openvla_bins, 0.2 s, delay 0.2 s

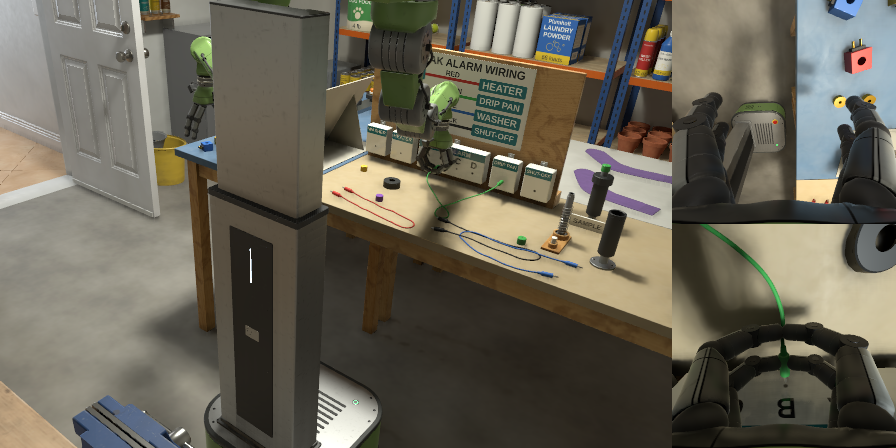R 318 -170 1884, -5 89 46, -80 -31 51, 0, tips 18 -7 130, 18 5 130, -18 10 129, -18 -11 129. L -422 -314 1910, -5 89 46, 65 -32 69, 126, tips 18 74 147, 18 -74 147, -18 -74 147, -18 74 147. Base. Camera 746, 5 -89 -46

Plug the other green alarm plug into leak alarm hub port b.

131 127 130 128 128 128 0 128 128 128 128 128 128 128 128 128 128 128 128 128 128 128 128 128 128 255 128 128 128 128 128 128 128 128 128 128 128 128 128 128 128
